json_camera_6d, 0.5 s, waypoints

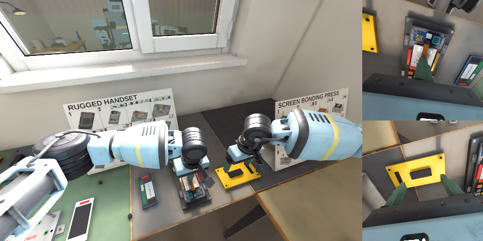R 222 182 514, 0 75 66, -95 20 -23, 88. L 33 222 499, 0 75 66, -95 20 -23, 0. Base. Head -3 41. Camera 537, 0 -75 -66
{"right": {"position": [0.222, 0.182, 0.514], "rotation": [0.303, 0.630, -0.715, -0.953, 0.199, -0.228], "gripper": 0.088}, "left": {"position": [0.033, 0.222, 0.499], "rotation": [0.303, 0.629, -0.716, -0.953, 0.198, -0.230], "gripper": 0.000}, "base": [0.000, 0.000, 0.000], "head": [-0.050, 0.720]}

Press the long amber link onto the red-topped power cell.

{"right": {"position": [0.222, 0.182, 0.514], "rotation": [0.303, 0.630, -0.715, -0.953, 0.199, -0.228], "gripper": 0.088}, "left": {"position": [0.033, 0.234, 0.509], "rotation": [0.303, 0.629, -0.715, -0.953, 0.197, -0.230], "gripper": 0.000}, "base": [0.000, 0.000, 0.000], "head": [-0.049, 0.720]}
